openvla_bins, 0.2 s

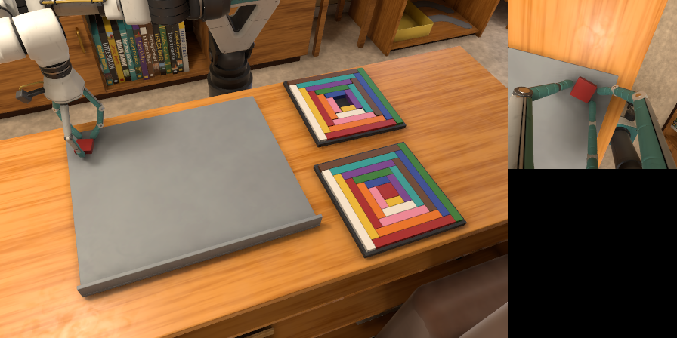R -413 -76 1009, -4 63 78, -7 -78 62, 43, tips 0 -49 200, 15 9 199, -15 9 199. Base. Camera 776, 4 -63 -78

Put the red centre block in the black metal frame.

128 128 128 128 128 128 56 128 134 128 128 128 128 128 128 128 128 128 128
